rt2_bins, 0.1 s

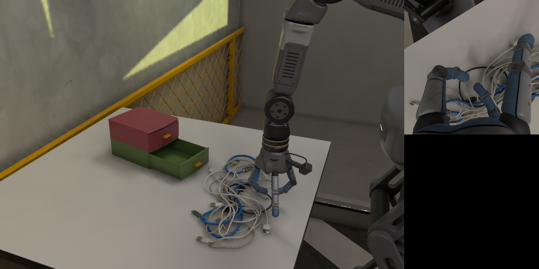R 346 87 32, 0 0 -100, 95 32 0, 16, tips 0 -15 111, 92 0 112, 0 14 111, -92 0 112. Camera 197 925 579, 33 -84 -42, -93 -37 0

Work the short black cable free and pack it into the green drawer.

0 126 128 124 128 128 128 222 128 128 128 128 128 128 128 128 128 128 128 128
